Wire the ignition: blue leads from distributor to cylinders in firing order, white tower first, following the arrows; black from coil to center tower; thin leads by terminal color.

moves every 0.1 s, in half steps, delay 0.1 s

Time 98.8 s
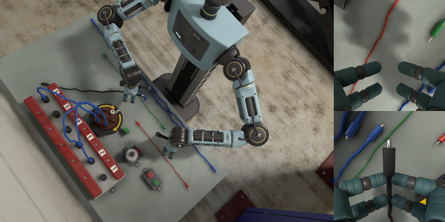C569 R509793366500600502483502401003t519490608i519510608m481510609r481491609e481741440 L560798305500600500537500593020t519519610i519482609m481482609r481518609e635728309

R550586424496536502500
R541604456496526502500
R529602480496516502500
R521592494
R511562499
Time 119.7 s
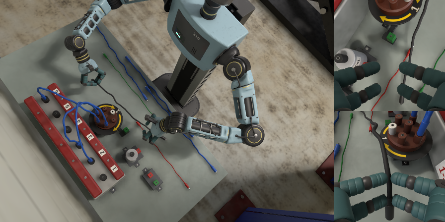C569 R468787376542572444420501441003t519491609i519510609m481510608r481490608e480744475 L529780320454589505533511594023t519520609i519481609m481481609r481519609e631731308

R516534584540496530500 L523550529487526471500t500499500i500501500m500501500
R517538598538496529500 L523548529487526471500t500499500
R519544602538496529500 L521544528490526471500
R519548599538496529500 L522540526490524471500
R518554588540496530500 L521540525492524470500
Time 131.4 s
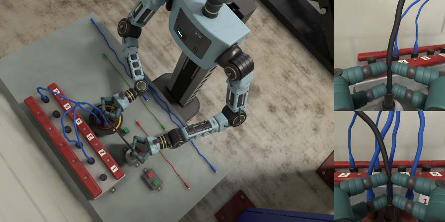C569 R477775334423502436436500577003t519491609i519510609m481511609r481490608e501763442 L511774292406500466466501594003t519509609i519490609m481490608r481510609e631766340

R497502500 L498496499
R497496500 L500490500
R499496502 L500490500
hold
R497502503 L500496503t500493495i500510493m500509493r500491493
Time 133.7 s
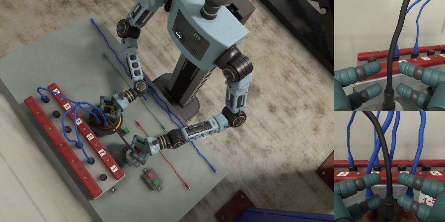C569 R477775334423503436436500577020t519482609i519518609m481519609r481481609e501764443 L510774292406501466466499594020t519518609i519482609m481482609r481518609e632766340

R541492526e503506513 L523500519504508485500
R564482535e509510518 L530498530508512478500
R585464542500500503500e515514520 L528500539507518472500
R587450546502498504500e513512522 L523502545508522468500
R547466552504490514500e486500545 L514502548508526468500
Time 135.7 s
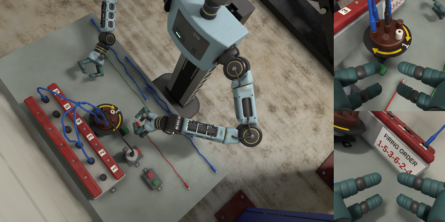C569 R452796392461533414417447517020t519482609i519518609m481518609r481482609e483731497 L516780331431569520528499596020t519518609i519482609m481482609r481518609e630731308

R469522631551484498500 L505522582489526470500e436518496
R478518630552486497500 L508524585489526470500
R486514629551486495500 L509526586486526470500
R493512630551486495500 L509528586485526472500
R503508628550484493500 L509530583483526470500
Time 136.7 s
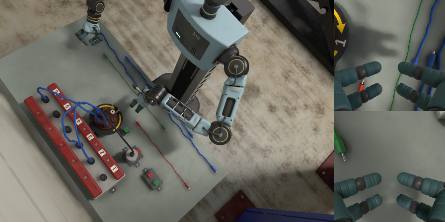C569 R449802443481583448416459465020t519482609i519518609m481518609r481482609e494705514 L519792362471594521558500581020t519518609i519482609m481482609r481518609e602740310

R536492619550484487500 L510530566479528475500
R538490620550486487500 L512530564480528478500
R536488619550488484500 L511530561478528479500
R531488612550490484500 L511530559478528479500e423504545
R514500592547492484500 L510528553477528481500e425500547
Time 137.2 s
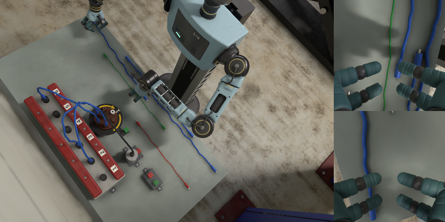C569 R455801467492597478417481447020t519482609i519518609m481518609r481482609e499695517 L521799375490599511572500569020t519518609i519482609m481482609r481518609e586742318

R499510567541494485500 L509526549480528483500
R492514538529496490500 L507518535483522489500
hold
R499502504507500498500
L506500502
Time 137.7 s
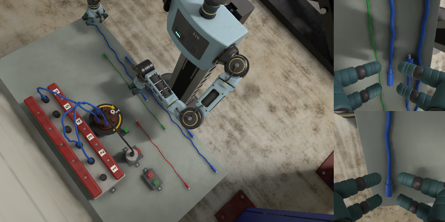C569 R455803479500600499418499442020t519482609i519518609m481518609r481482609e498696517 L522803382500600500582500557020t519518609i519482609m481482609r481518609e574743325

hold
hold
hold
hold
R504500498 L504500498
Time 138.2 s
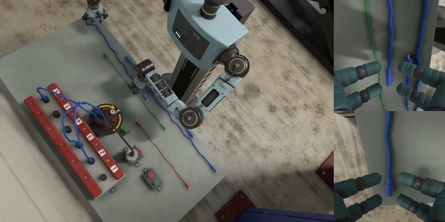C569 R455803479500600500418500442020t519482609i519518609m481518609r481482609e498696516 L522803382500600500582500557020t519518609i519482609m481482609r481518609e574743326

L504502498
hold
hold
hold
hold
R503522500 L503522497t500498499i500502499m500502499r500498499
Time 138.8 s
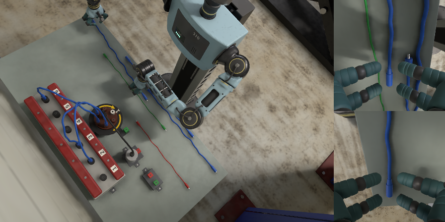C569 R456803478500600500418500442020t519482609i519518609m481518609r481482609e498696516 L522803382500600500582500557020t519518609i519482609m481482609r481518609e574743326

R503546500 L504546495503502500500t500495497i500507496m500507496r500493496
R503564500 L504564495t500498498i500503498m500503498r500497498
R503566500 L504566498t500495497i500508496m500508496r500492496
R502554501 L503556500t500501502i500498502m500498502r500502502
R502540501 L503542500
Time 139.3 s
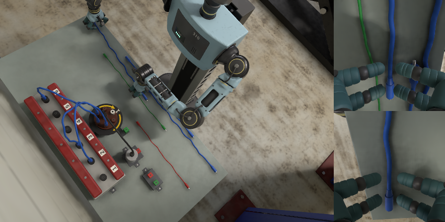C569 R456812478500600500418500442020t519482609i519518609m481518609r481482609e495701515 L523812382501600501583499556010t519514606i519488606m481488606r481513606e575746327

R503524500 L503524500m500496503r500504503
L504512498
hold
hold
R503508500t500504501i500496501m500496501r500504501 L503506500t500496501i500504501m500504501r500496501
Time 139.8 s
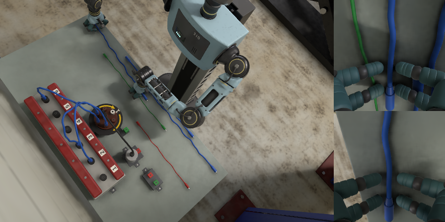C569 R455816479500600500418500442019t519483608i519518609m481518608r481482608e493704514 L523816382500600501583500556015t519515608i519485608m481485608r481515608e576747328

L503508500
R503506500t500504501i500496501m500496501r500504501 L503506500t500496501i500504501m500504501r500496501
R503504500t500504501i500496501m500496501r500504501 L501504498t500496501i500504501m500504501r500496501
Rt500504501i500496501m500496501r500504501 Lt500496501i500504501m500499501r500501501
Rt500504501i500496501m500496501r500504501 L501504498t500495500i500505500
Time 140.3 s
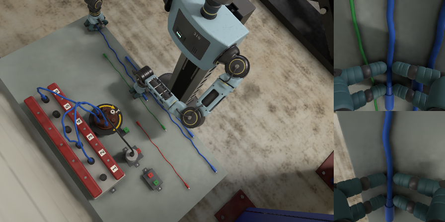C569 R456816478500600500418500442008t519489608i519512608m481512608r481487608e493704514 L523816382500600501583500556005t519510609i519489609m481488609r481511609e576747328

Rt500504501i500496501m500501501r500499501 Lt500499500i500503500
Rt500505500i500495500 Lt500497497i500505496m500506497r500494497
Rt500501499i500498499m500497499r500502499 Lt500493494i500511492m500512492r500488492
R500504500t500505496i500492495m500491495r500509495 Lt500490492i500514488m500515489r500485489
R500498500t500508493i500487490m500486490r500514490 L503496500t500491493i500514489m500513490
R502488501t500509493i500486489m500486489r500514489 L503488500r500487490
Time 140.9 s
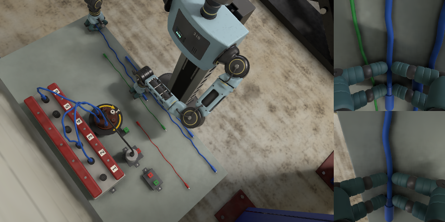C569 R456816478500600499418500442004t518491609i519511609m481511609r481489609e493704514 L523816382500600501583500556003t519509609i519490608m481490608r481510608e576748328

R503474500r500513490 L503474500
R503462500t500508494i500488491m500489491r500511491 L503462500t500493496i500510493m500509494r500491494
R506454499t500505497i500492495m500492495r500507495 L503456500t500496498i500506496m500505497r500494497e492480491
R503454500t500504497i500494496m500494496r500506496 L503456500
R503466500 L503466500
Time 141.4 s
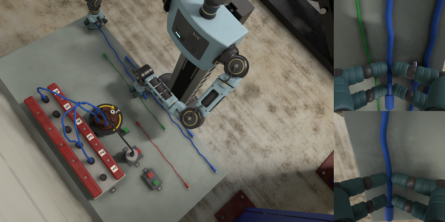C569 R456811478500600500418500442003t518491609i519510609m481510609r481490608e495701515 L523811382500600501583499556003t519509609i519490609m481490608r481511608e576746327

R503480500
hold
hold
hold
hold
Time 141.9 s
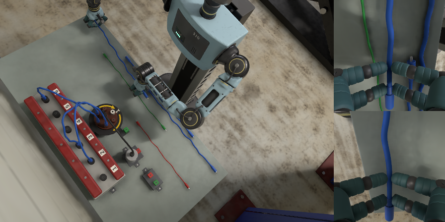C569 R456807478500600500418500442004t519490609i519510609m481510609r481490609e496698516 L523807382500600501583499556004t519510609i519490609m481490609r481511609e575744326

R495488491497504497500 L501492498505498504500
R487474478494508495500 L501484496511496509500
R473456457486516491500 L501470493521492515500
R464440436479522488500 L503458490530490523500
R461432418475526487500 L503450487537488528500
R462432406473528485500 L503444484540486530500
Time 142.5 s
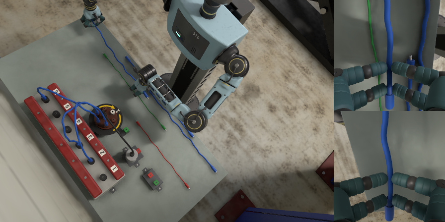C569 R452802473504600494414500448004t519490609i519510609m481510609r481490609e496699515 L522804381494599510581500559004t519510609i519490609m481490609r481511609e580744322

R465436398472530487500t500506497i500492495m500492495r500508495 L503442484541486532500t500495496i500508494m500507495r500492494
R468440395471530488500t500506496i500491494m500491494r500509494 L501442483540486533500t500494495i500509493m500509494r500491493
R472444390469530490500t500507495i500489492m500490492r500510492 L503442481539488535500t500493495i500511492m500510493r500489492
R474448387469530490500t500508494i500488491m500488491r500511491 L504440480539488535500t500492494i500512491m500511491r500488491
R478452386468530492500t500509493i500487489m500487490r500512490 L504440477540488536500i500513490m500512490r500487490
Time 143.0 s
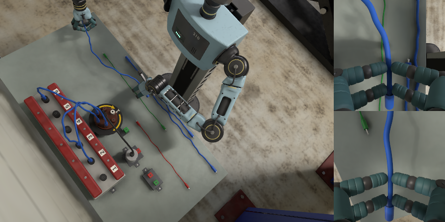C569 R445790453509596474406500466003t519491609i519510609m481510609r481490609e492704513 L522792379471590533575500566003t519509609i519490609m481490608r481511609e598743313

R481456382470530493500r500513490 L502438476539488538500t500491493e595476480
R484458382468530494500i500487489m500487490 L503438474539488538500
R485460381468528494500 L505438473536488538500
R488462380469528497500 L504438470536488538500
R489466379467526499500 L504438467536488538500
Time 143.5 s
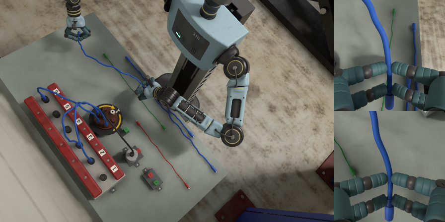C569 R440781430507588454401501486003t518491609i519510609m481510609r481490608e487710509 L522780375448569551570499572003t519509609i519490608m481490608r481510609e617739309

R492468379467526499500 L504436464536488541500
R493470377466526500500 L502436457535486542500
R496470377467524502500 L501436452534484541500
R497472375466524503500e476532460 L498436446532480540500
R499474377465524505500 L495436441529476540500
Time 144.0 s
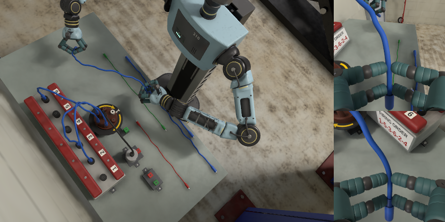C569 R438775406499576435400501503003t518491609i519510609m481510609r481490608e483717502 L522767368430539559564499577003t519509609i519490608m481490608r481510609e632734310

R499474377466522506500 L488438436525470539500
R500476378465522507500 L477442437520464535500
R500474378465520507500 L465446439517458530500
R502476376464518509500 L450454448512452523500
R502476376461518509500 L439462457509448518500
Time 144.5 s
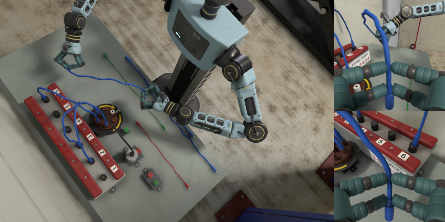C569 R437770381486560421402500518003t518491609i519510609m481510609r481490608e478724492 L518754356413512548548500588003t519509609i519490608m481490608r481510609e641738316

R502476376461516512500 L425470469504446514500e434508476
R504476376460514511500 L417478478502446510500e410512474
R506476377460514514500 L408490486501446506500e389528483
R507478379460512514500 L401502493500446503500e373544499
R508480381459512515500 L398514498499446502500e366560521
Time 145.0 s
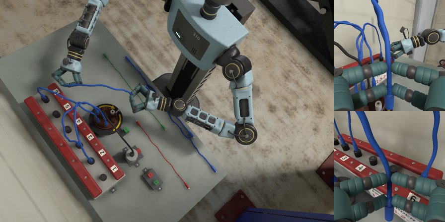C569 R436765357474538411404500528003t518491609i519510609m481510609r481490608e476736477 L503748348401501515515499599003t519509609i519490609m481490608r481510609e629741313

R508482387457510514500 L397524502498446499500
R511486390459508515500 L404540503498450499500
R514490392462506515500 L412552505498454499500
R519496393473504511500 L429564504498462499500
R522502396 L445570504498470499500
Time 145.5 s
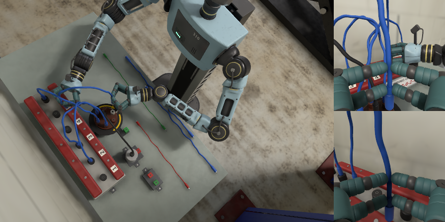C569 R437761334467510406406500533003t518491609i519510609m481510609r481490608e484751456 L484754346402501480480500598003t519509608i519490608m481490608r481510609e605754320

R517506405493502505500 L463572503
R512508417 L476566504500490500500
R508506444 L486548504
Lt500494496i500510493m500509494r500490493
Lt500496498i500506496m500505497r500494496
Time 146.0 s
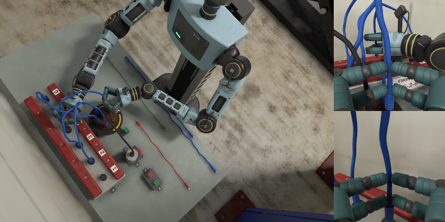C569 R439761316466502406406500534003t518491609i519510609m481510609r481490608e489751437 L476766345406501467467500594003t519509608i519490608m481490608r481510609e596761330

Rt500507495i500490493m500490493r500509493
Rt500504497i500494496m500494496r500506496
Lt500496497
hold
Rr500506496
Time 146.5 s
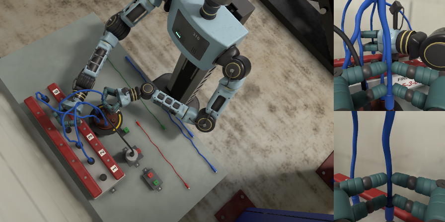C569 R439762314466502406406500534004t518491609i519510609m481511609r481490608e490750435 L475768346406501467467500594003t519509609i519490609m481490608r481511609e596761331

hold
R502498504 L502496501
hold
hold
R503498503
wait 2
R503508503 L501510498500498500500
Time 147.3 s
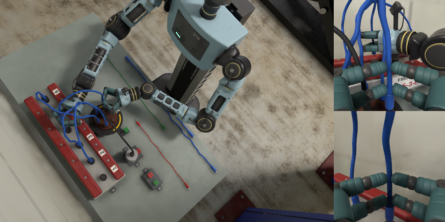C569 R439762314466502406406500534004t518491609i519510609m481511609r481490608e490750436 L475768345406501467467500594003t519509609i519490609m481490608r481511609e596761331

R502518501 L503522497500498503500
R502524501 L504528498
R502524501 L503528500
R503522503 L502524501
R503522503 L502522501
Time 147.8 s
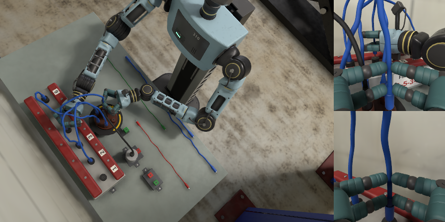C569 R439766314466502406406500534004t518491609i519510609m481511609r481490608e490750435 L475772345406500466466500594003t519509609i519490609m481490608r481511609e596762332

R502522501 L502522501
R500524500 L502522501
R498528499t500506497i500492495m500492494r500507495 L498526499t500495496i500508494m500507495r500492494
R497534497t500506496i500491494m500490493r500509494 L498530496t500494496i500510493m500508494r500490493
R494538498t500507495i500490493m500489492r500510493 L495534493t500493495i500511492m500510493r500489492
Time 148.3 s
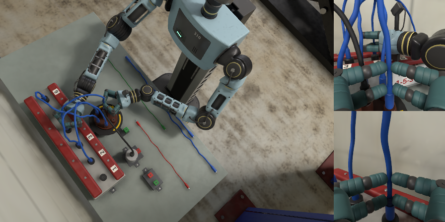C569 R439768315466501406406499534003t519491609i519510609m481511609r481490608e490749433 L475774345406499466466500594003t519509609i519490609m481490608r481511609e596763333

R493542496t500508494i500488491m500488491r500511492 L495536493t500492494i500512491m500511492r500488490
R493542496t500509493i500487490m500487489r500512490 L495536493i500513490m500512491r500487489e497502500
R491532495m500486489r500513490 L494526495t500491494i500514490r500486489
R496520499 L497518495
R497508500 L498508496t500491493
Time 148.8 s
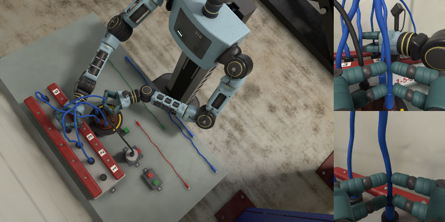C569 R439770315466501406406499534003t519491609i519510609m481511609r481490608e491748430 L475776345406499466466500594003t519509609i519490609m481491608r481511609e595763334

R497500500 L500500497i500514489
R499492502 L501494498m500512491
L501494498
hold
R502498501 L501500498
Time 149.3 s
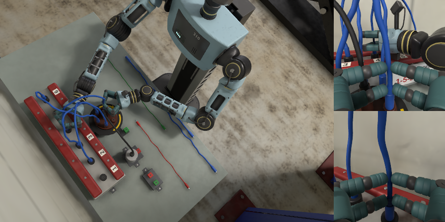C569 R439769314466503406406500534003t519491609i519510609m481510609r481491608e490750433 L475775345406501466466499594003t519509609i519490609m481491608r481511609e596763333

R502504501 L501506498
hold
hold
hold
hold
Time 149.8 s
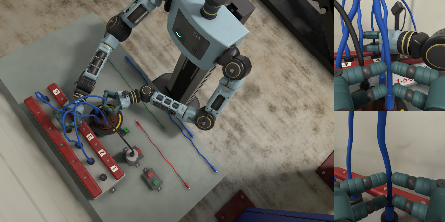C569 R439769315466502406406500534003t519491609i519510609m481510609r481491608e490750433 L475776345406500466466499594003t519509609i519490609m481491608r481511609e596763333

R500504500t500507494i500488491m500488490r500510492 Lt500493494i500512490m500510492r500488490
Rt500501497i500496495m500495495r500503496 Lt500499497i500505495m500503497r500495495
Rt500494500i500505500m500504499r500495500 Lt500507500i500496500m500494501r500504499
Rt500491501i500508501m500508500r500492501 Lt500509501i500492501m500491502r500507500
Rt500491502i500509502m500508501r500492502 Lt500509501i500491501m500491501r500507500
Rt500495501i500506501m500506501r500493502 Lt500505501i500494501m500493501r500506500
Rt500499500m500502500r500496501 Lt500501500m500497500r500503500
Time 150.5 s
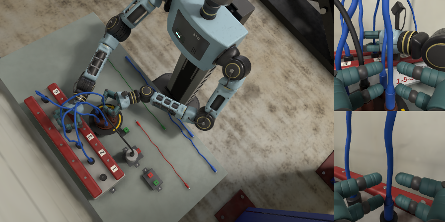C569 R439770314466502406406500534019t519482609i519517609m481517609r481483609e490750433 L475776345406500466466500594019t519518609i519483609m481483609r481518609e596763333

Rr500499500 L503498503r500501500
R505498507i500499500r500501500 L507500504m500501500r500499500
R507498514501500498500i500499500 L515502504
R509498526508500496500 L535504511
R513496544515498494500 L561506517498500499500
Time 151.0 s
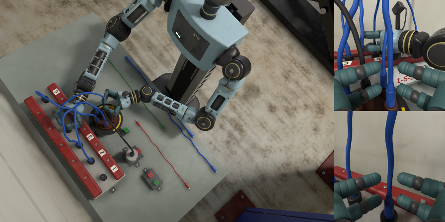C569 R439770315466503406406500534020t519482609i519518609m481518609r481482609e490750434 L476777345406500466466500594020t519518609i519482609m481482609r481519609e596763333

R516494562522496492500 L589506525
R516492578529494490500 L610504527e582498480
R515490585533492488500 L622502510496502502500e594484469
R512490588536490488500 L627502478492506501500e607464453
R512492588539486488500 L625504443484510500500e614438439
